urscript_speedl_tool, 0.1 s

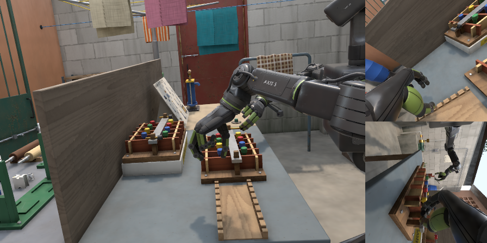R 228 348 1232, -77 62 -12, -3 -23 -97, 11, tips 15 34 125, 24 60 126, 7 60 125, -10 43 56, -22 42 51. L 53 284 760, 1 100 0, 100 -1 -8, 44, tips 15 -17 125, 24 -77 126, 6 -76 125, -10 -40 66, -21 -40 59. Base. Camera 436, -2 24 97, 100 9 0

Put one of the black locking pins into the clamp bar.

speedl(in_tool([-0.011, -0.001, 0.012, 0.07, 0.03, 0.00]), a=5) # right
rq_move(255) # right
set_thumb([0.000, 0.000, 0.000]) # right
set_index([0.000, 0.000, 0.000]) # right
set_middle([0.000, 0.000, 0.000]) # right
set_ring([0.000, 0.000, 0.000]) # right
set_little([0.000, 0.000, 0.000]) # right
speedl(in_tool([0.000, 0.000, 0.000, 0.00, 0.00, 0.00]), a=5) # left
rq_move(137) # left
set_thumb([0.000, 0.000, 0.000]) # left
set_index([0.000, 0.000, 0.000]) # left
set_middle([0.000, 0.000, 0.000]) # left
set_ring([0.000, 0.000, 0.000]) # left
set_little([0.000, 0.000, 0.000]) # left
set_base([0.000, 0.000, 0.00])
